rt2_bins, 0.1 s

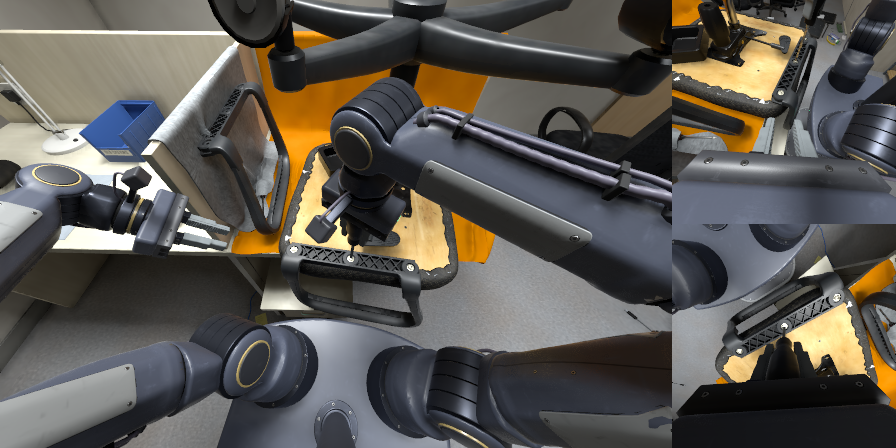R 267 10 229, 11 3 -99, 42 90 7, 27. L 243 276 190, 20 -74 -65, -97 -26 0, 26. Base. Head 9 54. Camera 42 12 571, 57 9 -81, 15 -99 0

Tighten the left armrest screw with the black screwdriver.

0 128 128 128 131 128 102 255 128 128 128 128 128 128 195 128 128 128 128 128
